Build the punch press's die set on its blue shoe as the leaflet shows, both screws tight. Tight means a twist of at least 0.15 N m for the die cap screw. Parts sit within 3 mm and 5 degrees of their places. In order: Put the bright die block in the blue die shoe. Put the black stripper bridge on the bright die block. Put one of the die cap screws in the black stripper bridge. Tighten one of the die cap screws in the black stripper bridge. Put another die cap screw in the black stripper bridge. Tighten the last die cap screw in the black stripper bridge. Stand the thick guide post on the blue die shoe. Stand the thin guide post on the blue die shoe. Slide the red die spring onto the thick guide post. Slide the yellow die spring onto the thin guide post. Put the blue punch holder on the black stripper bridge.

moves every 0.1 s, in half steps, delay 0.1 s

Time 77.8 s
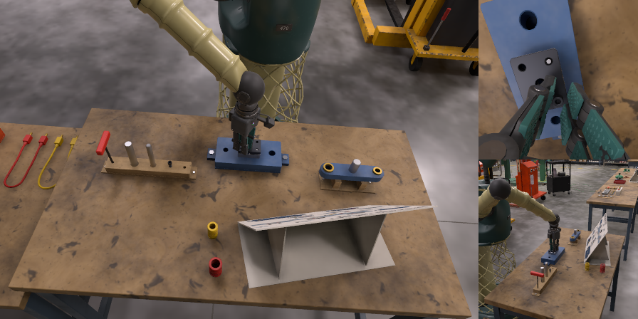C552 R515697421499600500464500407019e424573464

R502500501500400500500
R502500501500400500500
R500500500500398500500
R500500500500398500500
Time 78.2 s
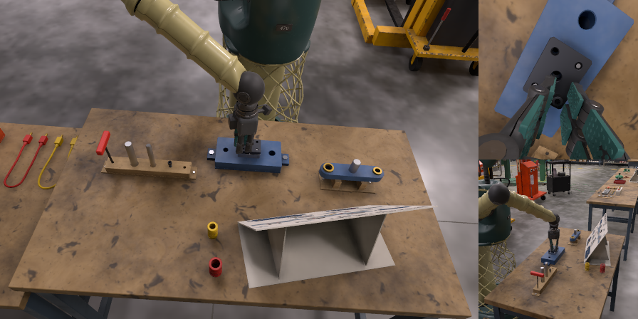C552 R515697421499600500539500408019e421578464

R500500500500400500500
R502500501500400500500
R502500501500412500500
R500500500499450502500
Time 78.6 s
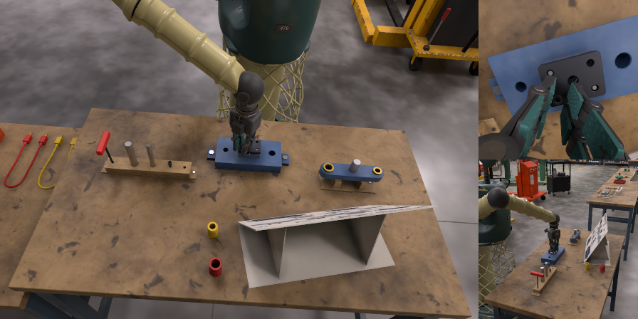C552 R515697421500600500592501461019e418582463

R500500500499486502500
R502500501500498500500
R502500501500500500481
hold
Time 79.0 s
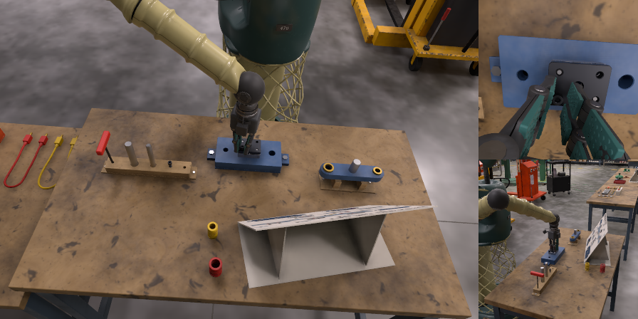C552 R515697421499600500597501474018e418583463

hold
hold
hold
hold
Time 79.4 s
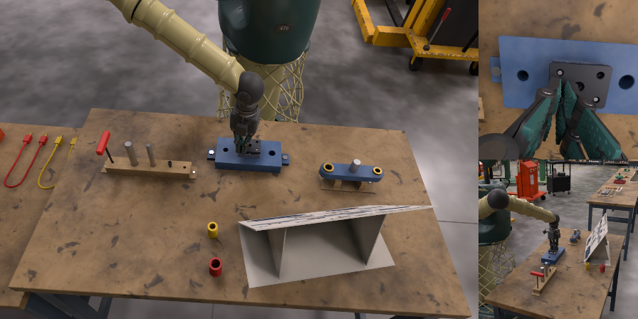C552 R515697421499600500596501474006e418583463

R503500499500542500500
R503500499500584500500
R503500499500598500500
R503500499498602499500
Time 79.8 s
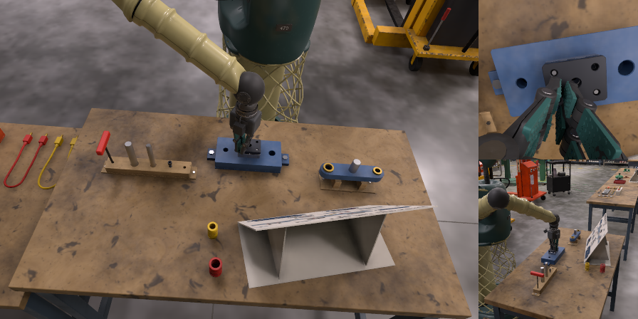C552 R515697421499600500578501438006e420580463

R503500499498602499500
R503500499498600499500
R503500499500600500500
R503500499500600500500
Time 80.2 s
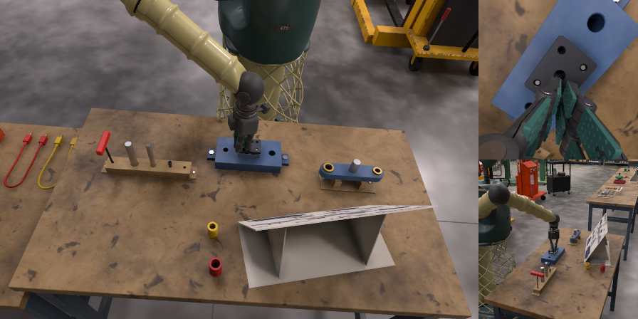C552 R514697421499600500514500401006e423575463

R503500499498600499500
R503500499498600499500
R503500499498602499500
R503500499498600499500
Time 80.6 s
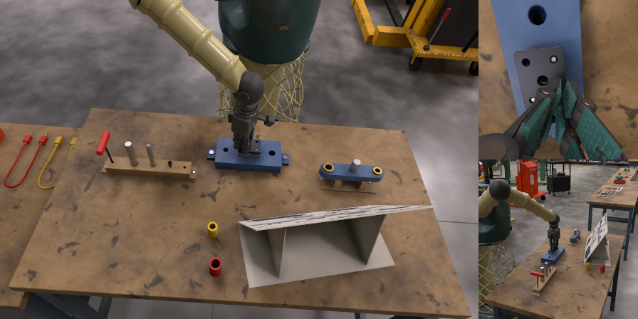C552 R514697421499600500441500419006e428569464

R503500499500598500500
R503500499500598500500
R503500499498600499500
R503500499498600499500
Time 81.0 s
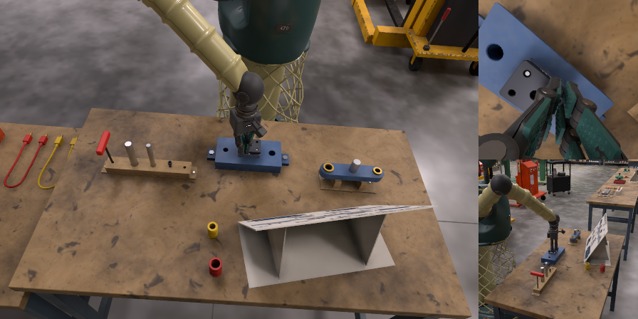C552 R514697421499600500402499482006e433563465

R503500499500602500500
R503500499500602500500
R503500499500602500500
R504500498500596500500
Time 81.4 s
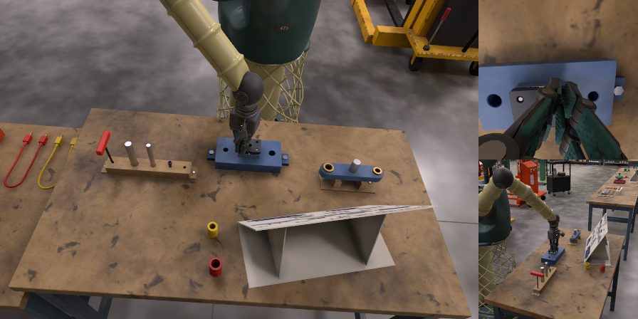C552 R514697421500600500416499554006e442555466

R504500498499560502500
R503500499499524502500
hold
hold
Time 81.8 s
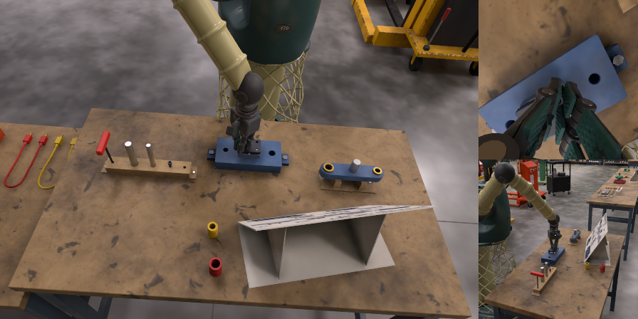C552 R514697421499600501438499578006e446552466

R504500498498508499529
hold
hold
hold
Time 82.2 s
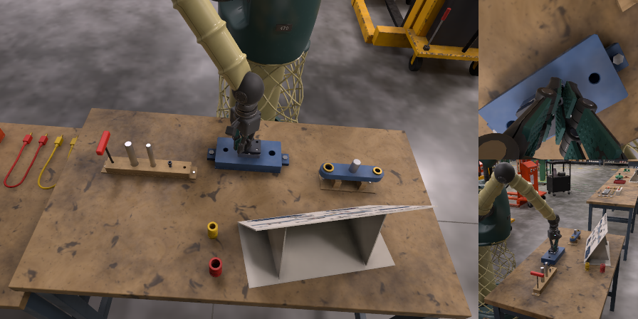C552 R514697421500600501438499579013e446552466

R503498499497506501500
hold
hold
hold
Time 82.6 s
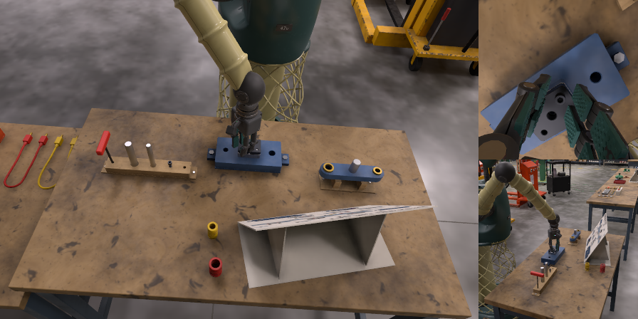C552 R515697421499600500440500580034e447551466

R485480497500484500500
R470460495500464500509
R450464488500440500500
R436478484500420500500
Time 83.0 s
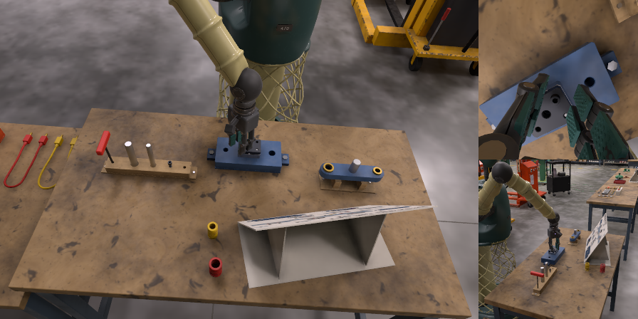C552 R510692420500600500426500567044e435553471

R431490481500412500500
R428496481499410502500
R430498482499410502500
R432500484499414502500
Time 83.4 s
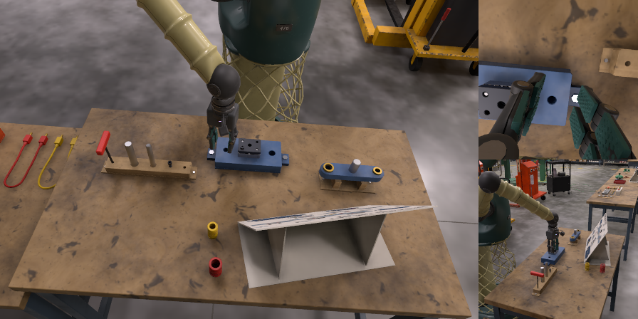C552 R495690416500600500400500506044e414565478

R430504482499414502500
R430506482502414501500
R430508482501414503500
R433510485499414502500
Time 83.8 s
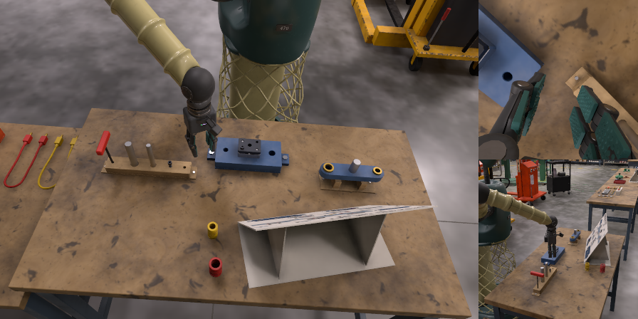C552 R479691412500600500418500443044e400576485

R434512483499414502500
R434516483499414502500
R437522482499420502500
R451528487501436503500
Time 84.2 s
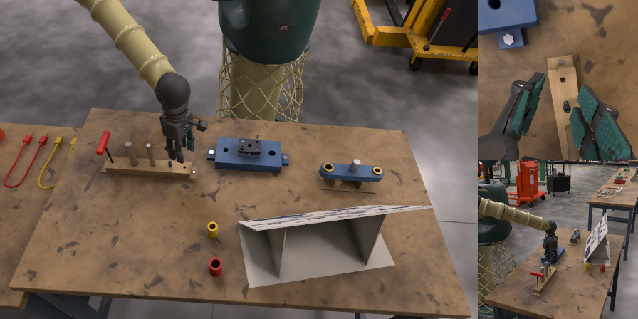C552 R464694409500600500469500405044e391586491

R468528491501456503500
R488514497499480502500
R496502502
R501498503500500500500
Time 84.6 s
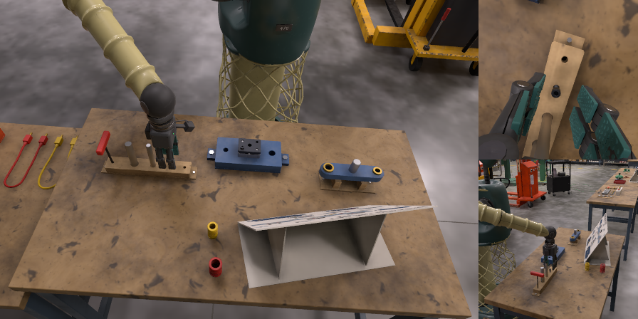C552 R458699407499600500496500400044e389589491

hold
hold
R503510502500500500485
R504522505
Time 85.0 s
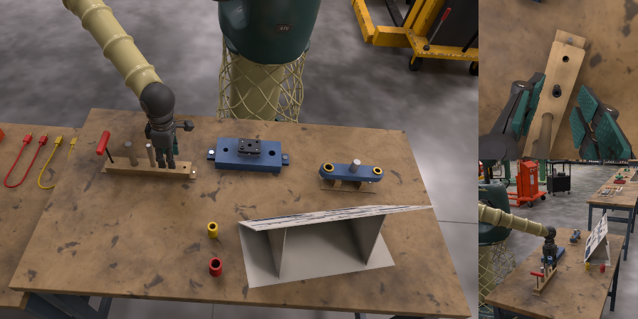C552 R458699407500600500496500400044e389589491

R502524504
R500518500
R500508500
hold
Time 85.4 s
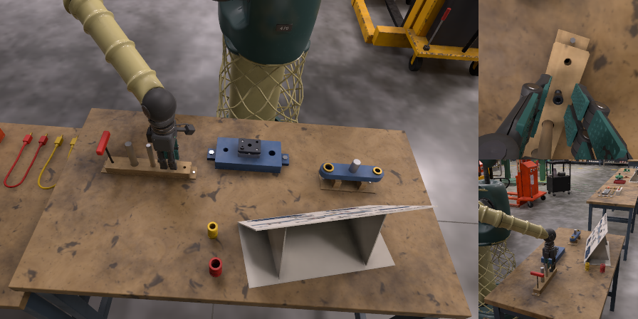C552 R458704408500600501496501400029e390590490

R502498501500500500471
R502500501
hold
hold
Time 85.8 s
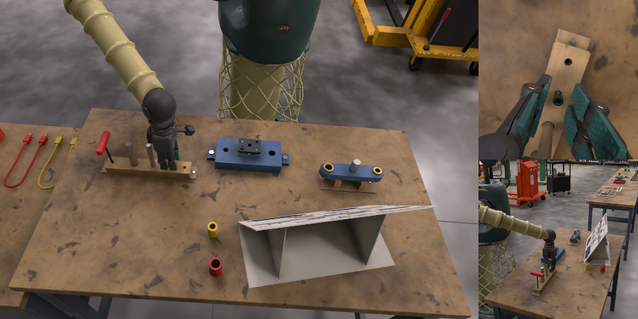C552 R458704408500600501496501400029e390590490

hold
hold
hold
hold
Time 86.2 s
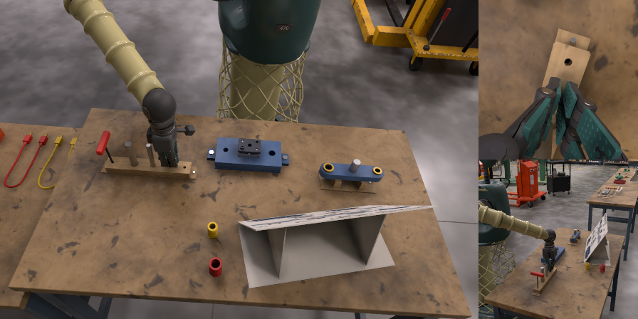C552 R458704408500600501496501400007e390590490

hold
hold
R502472501
R506446502499496502500
R523430508499476502500
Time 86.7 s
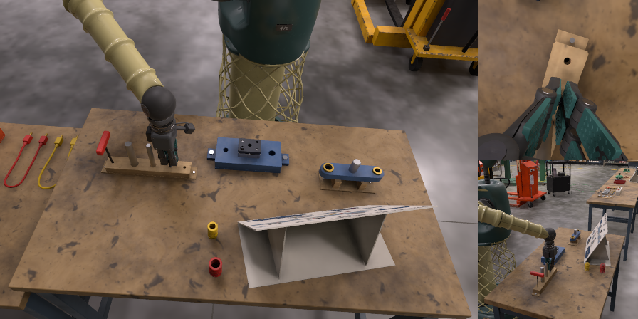C552 R458698408499600500497500400006e389589492

R548428515500450500500
R569438522502428501500
R585454527502412501500
R589464528500404500500
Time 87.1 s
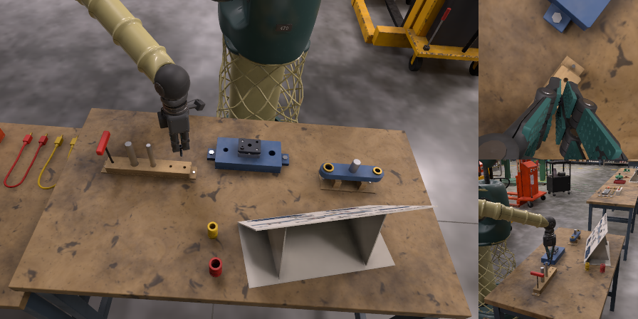C552 R472685412499600500547500412006e392583490

R591472529501404498500
R591480529503404499500
R590484526500404500500
R594488529500402500500
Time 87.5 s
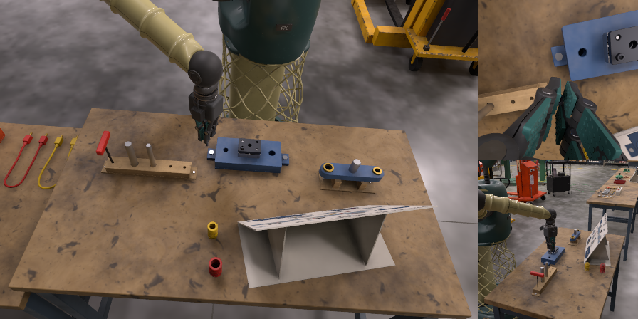C552 R492680418499600500594501467006e400579483

R594490529501404498500
R594494529501404498500
R589498528501404498500
R588504527500406500500
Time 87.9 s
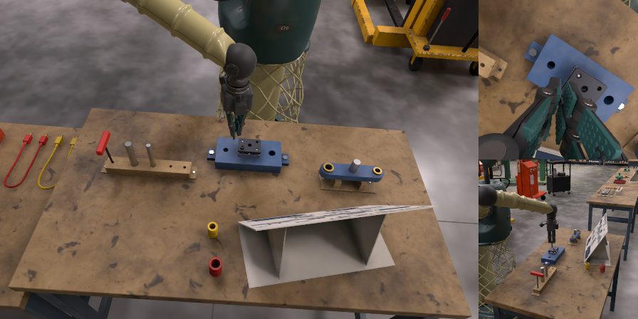C552 R512678424499600500592501540006e412576472

R583510526500412500500
R565520521501430498500
R542526513501454498500
R520518506501478498500
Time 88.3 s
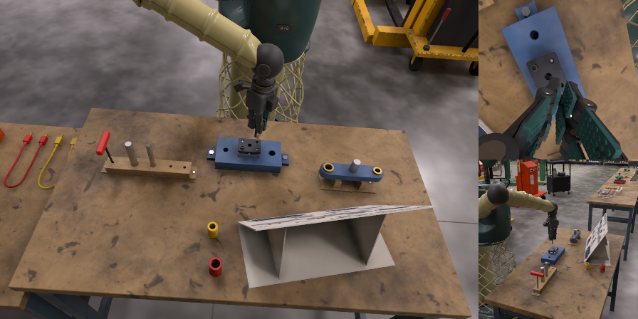C552 R527682428499600500558500581006e422578463

R506504502498494499500
hold
R500500500500500500500
hold
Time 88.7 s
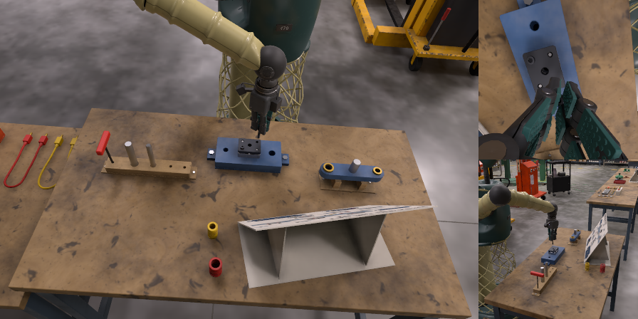C552 R527683429499600500556500583006e422578462

R500500500
hold
hold
R497498501
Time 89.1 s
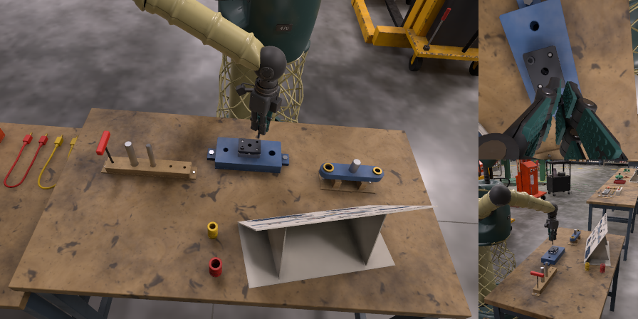C552 R527683429499600500556500583006e422578462

hold
hold
R502500501
hold
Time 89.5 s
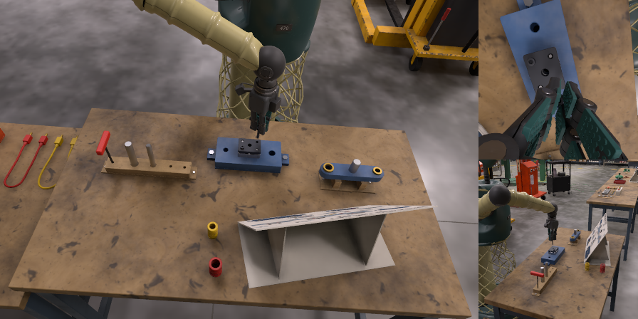C552 R527683429499600500556500583006e422578463

hold
R500514500
R500530500
R501532498
